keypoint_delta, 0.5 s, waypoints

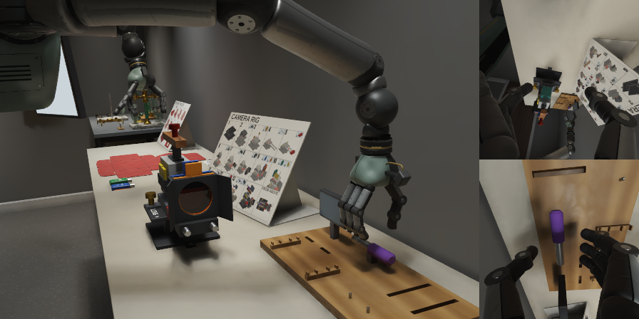R 253 323 820, 0 100 -1, -94 0 -35, 64, tips 0 -42 145, 23 40 146, 0 40 146, -23 40 146. L -305 131 1440, 24 88 -41, 86 1 51, 80, tips 0 49 145, 23 -102 129, 0 -48 146, -23 -99 133. Base. Camera 406, -1 21 98, 100 5 0

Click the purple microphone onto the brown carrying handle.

R500517499476501494524501512t500514500i500486500m500486500r500486500 L500500500504500502496500498t500500500i500499499m500500500r500497497 B500500500
